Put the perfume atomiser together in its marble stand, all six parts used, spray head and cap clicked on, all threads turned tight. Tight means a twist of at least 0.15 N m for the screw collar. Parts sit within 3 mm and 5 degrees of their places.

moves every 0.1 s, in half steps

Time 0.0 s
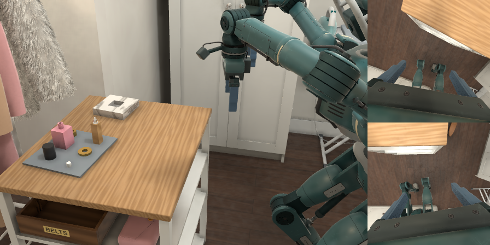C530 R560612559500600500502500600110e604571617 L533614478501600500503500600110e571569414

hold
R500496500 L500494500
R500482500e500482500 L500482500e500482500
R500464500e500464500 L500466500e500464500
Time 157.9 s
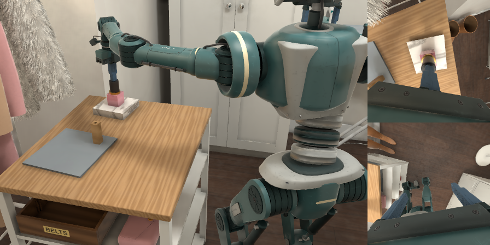C530 R625591585500600500597501524110e693550557 L430644589500600500570500571000e461591520

L500504500
L500498500
L500492500500500500540
L500492500500500500540
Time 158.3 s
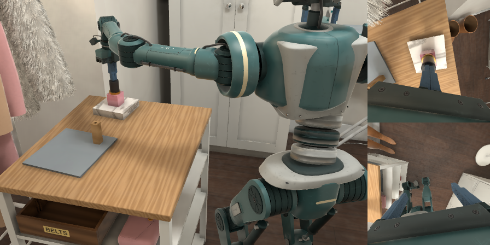C530 R625591586500600499597500524110e693551557 L430643589500600500570500571004e460591520

L500496500500500500540
L500500500500500500536
hold
hold
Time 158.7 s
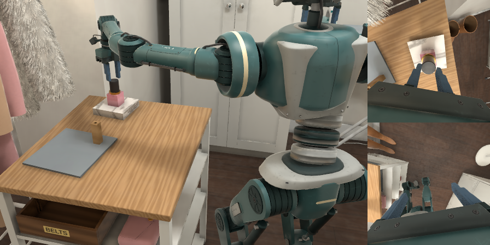C530 R625591586500600499597500524110e693550557 L430643589500600500570500571040e460591520

hold
hold
L500504500
L500518500
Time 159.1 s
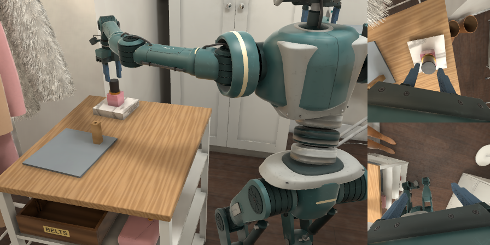C530 R625591586500600499597500524110e693550557 L430643589500600500570500571045e460591520

L500532500
L500540500
L500538500
L500528500
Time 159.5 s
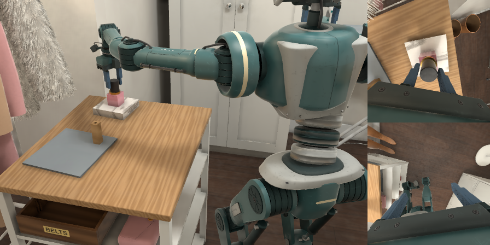C530 R625591586500600499597500524110e693550557 L430651588500600500570500571045e461594520

L500518500
hold
hold
hold
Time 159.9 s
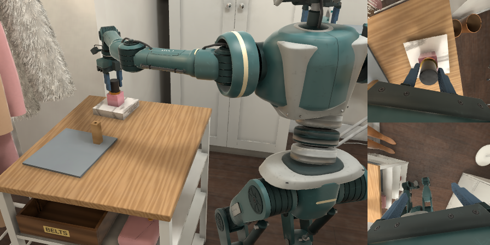C530 R625591586500600499597500524110e693550557 L430653588500600500570500571045e461595520

L500500500500500500497
hold
L500500500500500500497
hold
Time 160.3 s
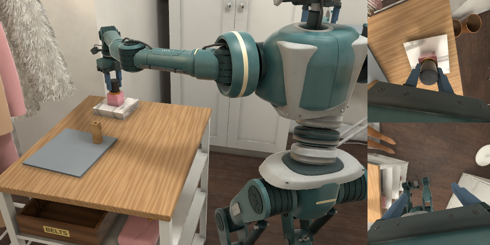C530 R625591586500600499597500524110e693550557 L430653588500600500570500571038e461595520

L500500500500500500497
hold
hold
L500500500500500500496
L500500500500500500509
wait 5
L500498500
L500496500
L500494500
L500492500
L500492500
hold
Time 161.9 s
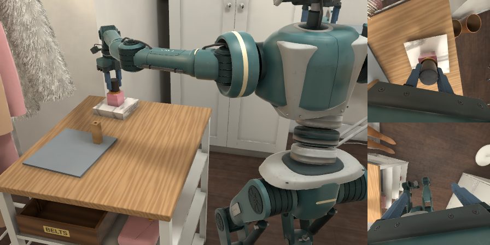C530 R625591586500600499597500524110e693550557 L430652588500600500570500571038e461594520

hold
hold
L500500500
L500502500
L500504500
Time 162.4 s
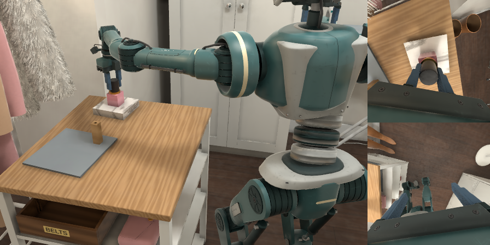C530 R625591586500600499597500524110e693550557 L430652588501600500570500571038e461594520

L500504500500500500516
hold
hold
hold
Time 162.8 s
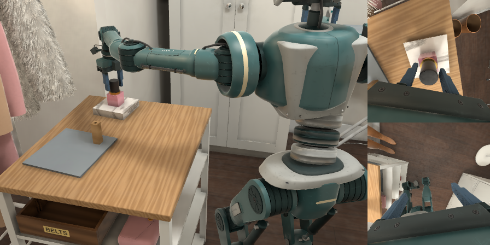C530 R625591586500600499597500524110e693550557 L430653588501600500570500571054e461595520

hold
hold
L502476499
L502450499500500500504
L503426498
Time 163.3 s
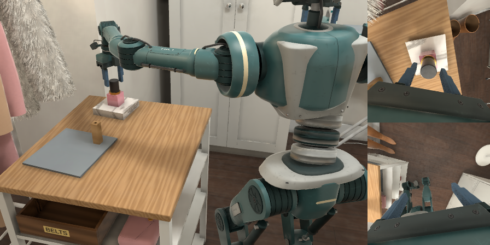C530 R625591586500600499597500524110e693550557 L430646588500600500570500571058e460593520

L507416493500500500515
L517424482
L527440472500500500521
L531458467
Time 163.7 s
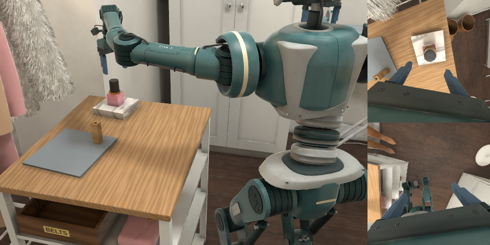C530 R625591586500600499597500524110e693550557 L434631584500600500570500571086e458588515

L532470469500500500521
L532478469
L530480470499500498513
L525484476
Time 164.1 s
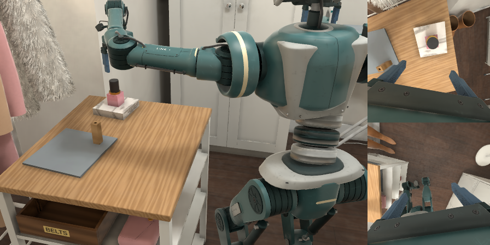C530 R625591586500600499597500524110e693550557 L441626578500600500570500571110e456587506

L518488483
L510494491
hold
hold
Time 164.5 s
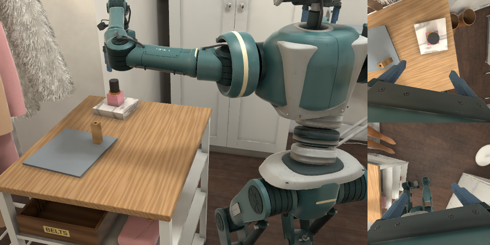C530 R625591586500600499597500524110e693550557 L442625576500600500570500571110e455587504

L500500500
hold
hold
hold
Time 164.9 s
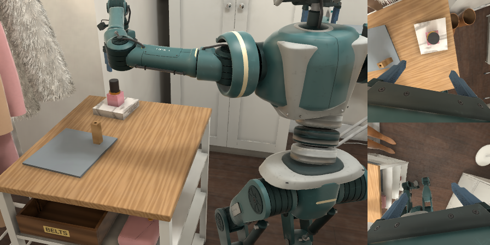C530 R625591586500600499597500524110e693550557 L443625576501600500570500571110e455587504

hold
hold
hold
hold
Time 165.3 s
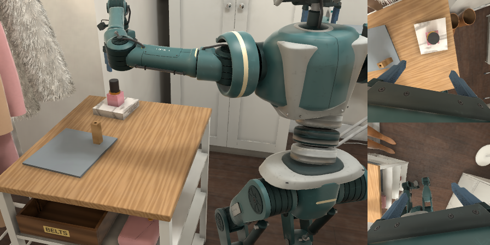C530 R625591586500600499597500524110e693550557 L443625576501600500570500571110e455587504

done
